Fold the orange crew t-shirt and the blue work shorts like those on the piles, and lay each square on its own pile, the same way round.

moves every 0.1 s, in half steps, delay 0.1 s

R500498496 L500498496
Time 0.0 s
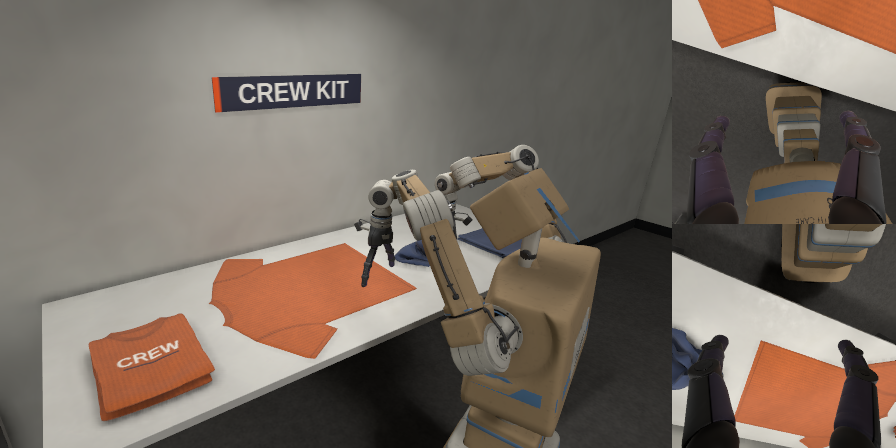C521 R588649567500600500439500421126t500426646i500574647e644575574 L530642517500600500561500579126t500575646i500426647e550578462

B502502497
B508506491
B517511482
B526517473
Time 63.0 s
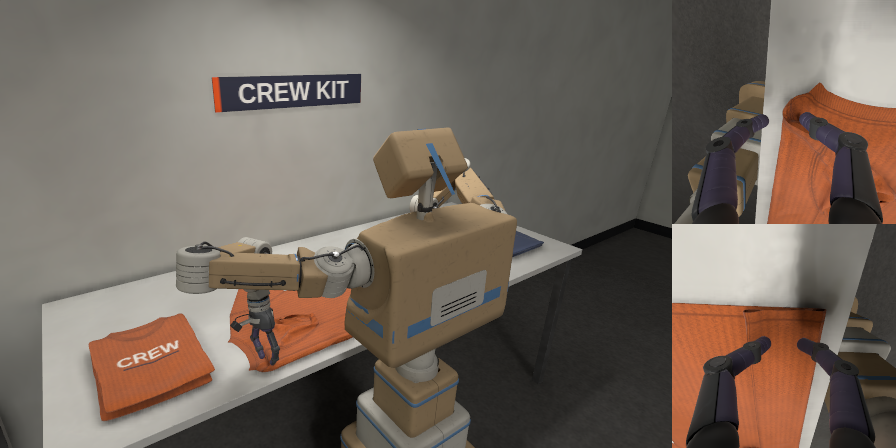C521 R573690581499600500555500416029t500477646i500523647e609594610 L451690485510598485432518571036t500527646i500474646e425605451

R473450541 L480424536509474509500e509452493
R470454547t500498501i500503501 L480432550511468509500e511450509
R470456551 L481438560511466509500e511448523
R468460553 L480444570511468509500e508452533
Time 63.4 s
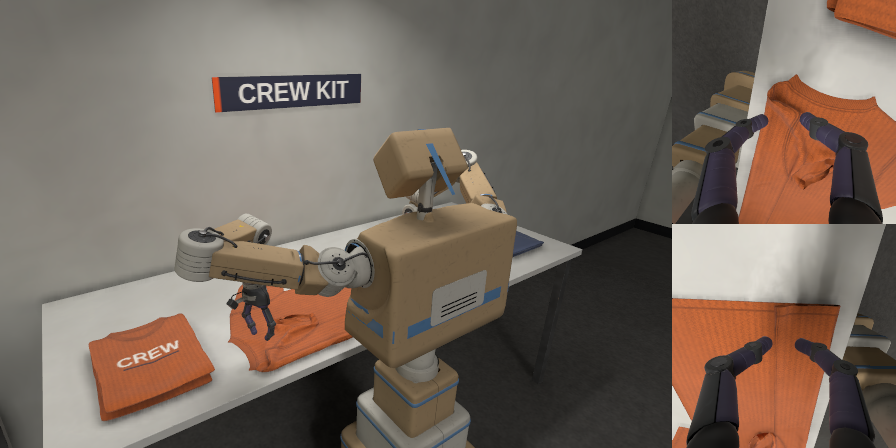C521 R567680590500600500555500416026t500478646i500521646e612587608 L447675494506600494420509559037t500527646i500474646e428595449

R466466552 L481450578509470507500e507458547
R468472553 L482460582509472507500e507462557
R468474553 L484466587509474507500e509466561
R467478555 L486472589509476507500e510472568
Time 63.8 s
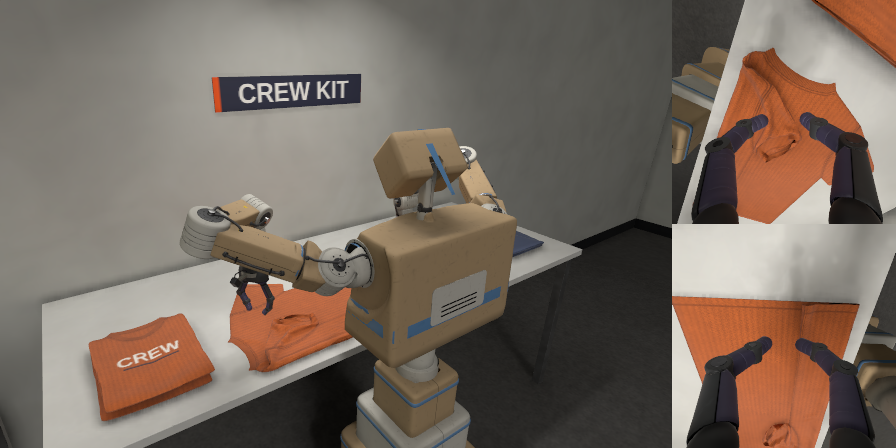C521 R560674601501600499555499416027t500478646i500521646e610584607 L442666510501600501409501540037t500527646i500474646e430586457

R468482553 L488480589509478507500e512478570
R470486547 L490486583509480507500e514482568
R475490539 L493490576507482505500
R482494530 L497492558507488505500
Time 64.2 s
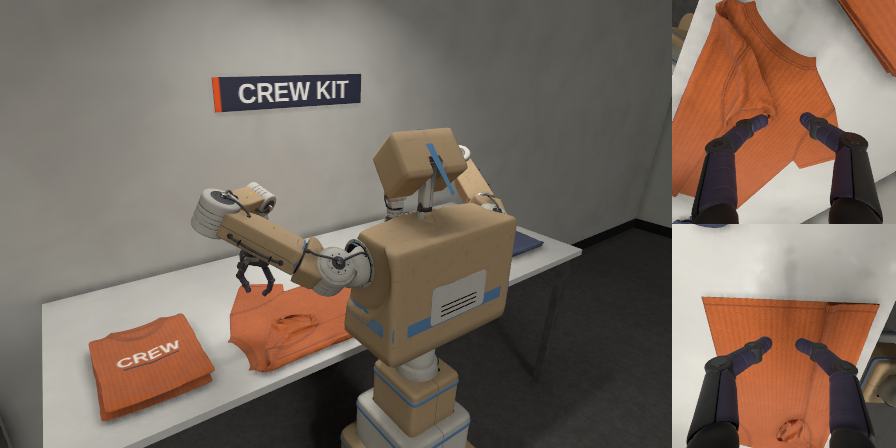C521 R553671611501600499555499416027t500478646i500521646e605583606 L439663528497600506403495526037t500527646i500474646e432581471

R487496523 L497496542505492505500
R495496511 L500498520504496502500
hold
L502496498
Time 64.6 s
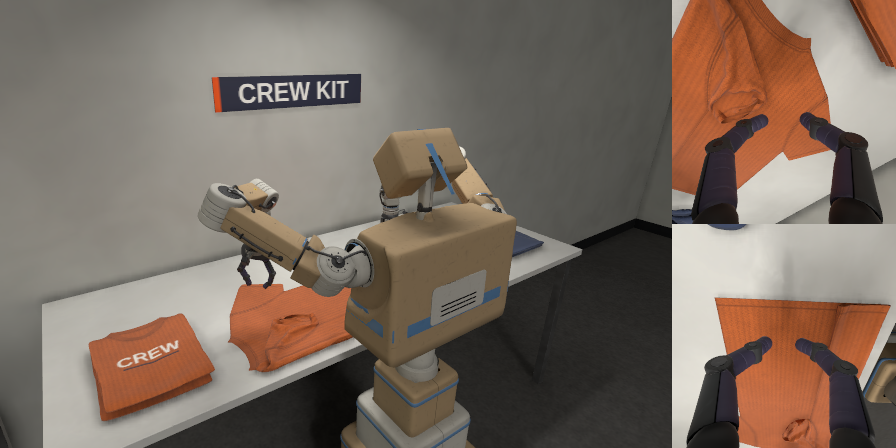C521 R550670616500600500555499416027t500478646i500521646e601583605 L438663536494600508402493520037t500527646i500474646e434580479

hold
Rt500499500i500501500 L502496500t500496500i500504500
R500498502502496500500 L499498506500506502500t500493498i500509498
R500498504502490500500 L496498514500516504500t500497500i500503500
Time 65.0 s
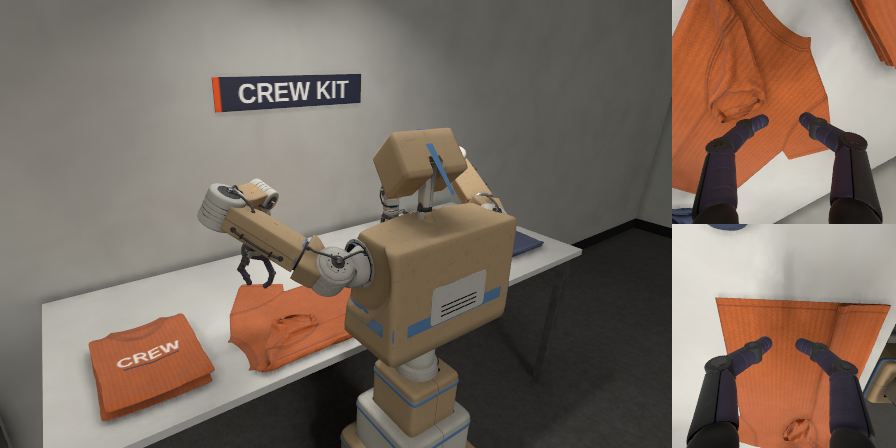C521 R550670616500600500555500416027t500477646i500521646e601583605 L438662536494599508402493521033t500525646i500475646e434580478

R497498508504484500500i500501500 L493498523501526506500t500493498i500510497
R497498510504482502500 L491498527501530508500t500501501i500498501
R497500510504480502500 L489498529501534510500
R497500510504480500500 L490498531503534510500
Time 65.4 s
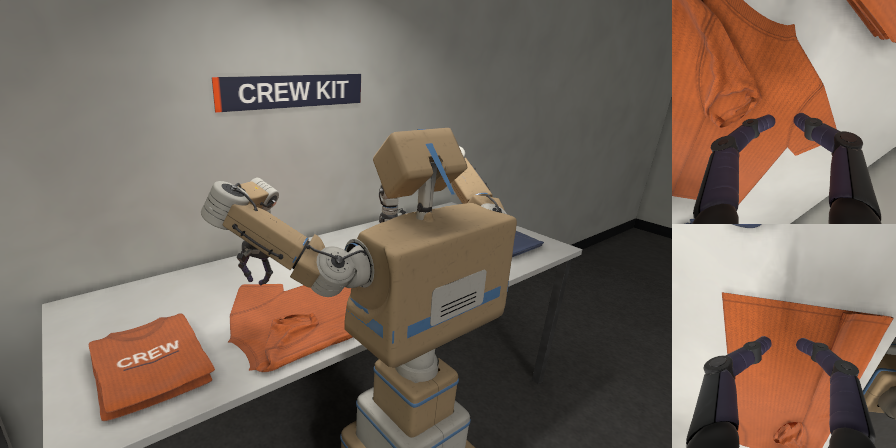C521 R549670618500600502564502423029t500477646i500522647e600583605 L436663541492599510408489538023t500520645i500481645e435579482

R497500512504478500500 L490498531503534508500
R497500512506478501500 L491500529503534508500t500501500
R497500512506480501500 L489500529501534510500
R495500509506480501500 L488500531503536510500
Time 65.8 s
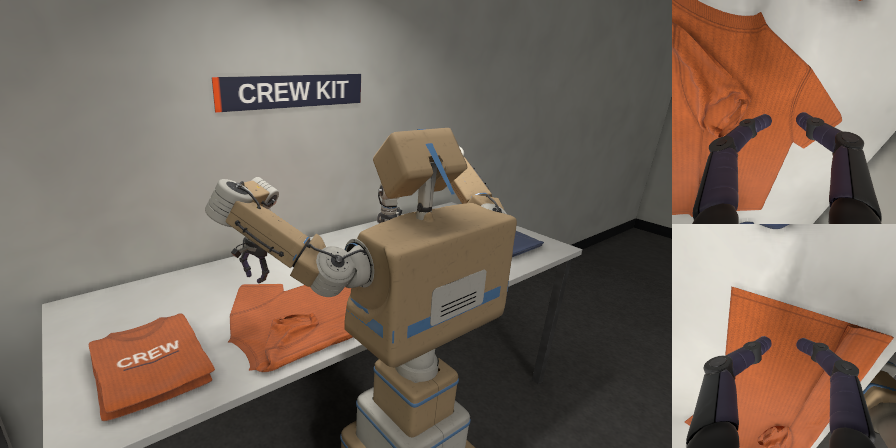C521 R548671620499600505575504434029t500477646i500523647e600582604 L434663548489598514421483559029t500523646i500478646e436579486

R495500511504480502500 L488500531503536508500
R497500510504480502500 L491502529503534508500
R497502512504480500500e492498497 L491500529501534510500
R497502512504478500500e490498497 L491500527501534510500
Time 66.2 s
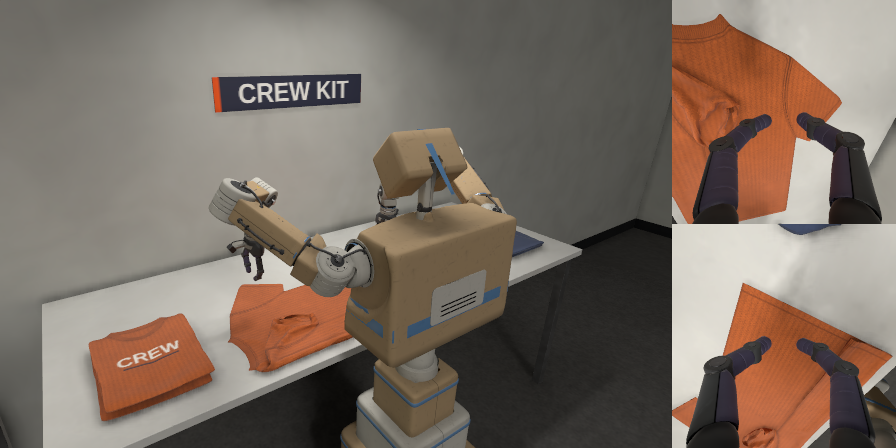C521 R547671623497600508584507445029t500477646i500523647e599582604 L431664555486597518440478577029t500523646i500478646e438580490

R497502512506478501500e492500497 L489502527503534510500e502512518
R497502510506480501500 L489502527503534508500
R495502509504480500500 L489502527503534508500
R495502511504480502500 L489502527503534508500
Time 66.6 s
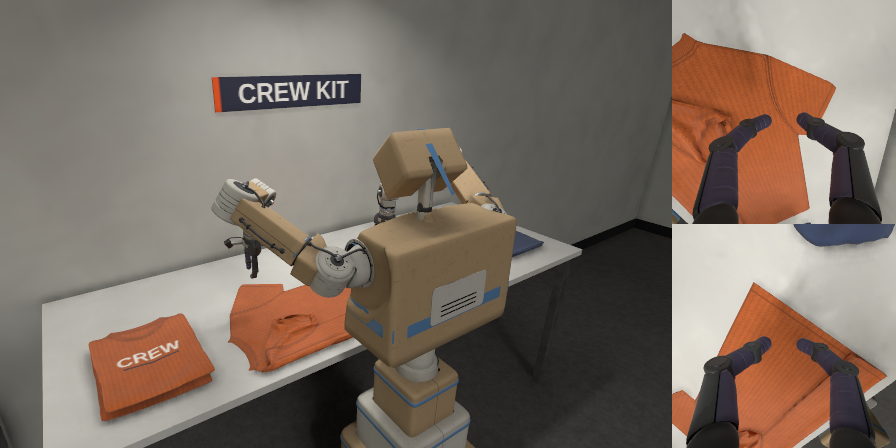C521 R546672626496599511591508459029t500477646i500523647e598582604 L428665561485596522462474589029t500523646i500478646e438581493

R497504512504480502500e499518508 L489504527503534510500e498520518
R497504512506480501500e499518508 L489502527501534510500e498522518
R497504512506480501500 L489502527501534508500e502516518
R495504509506478501500 L489504527503534508500
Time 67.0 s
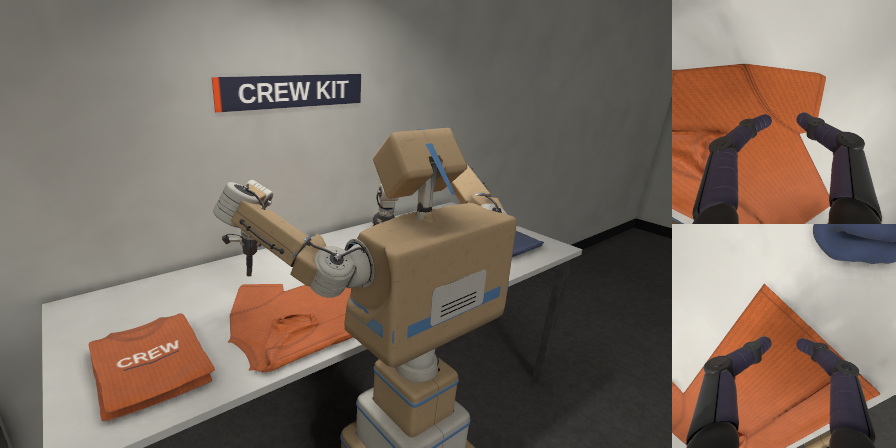C521 R544674629493599513596510473029t500477646i500523647e599584605 L426666567485595526486472595029t500523646i500478646e438584495

R497504510504478500500 L489504525503534510500
R497504510504480500500 L489504525503534510500e500520516
R497506512504480500500 L489504525503534510500e500522518
R495506511506480501500e493516505 L489506525503532512500
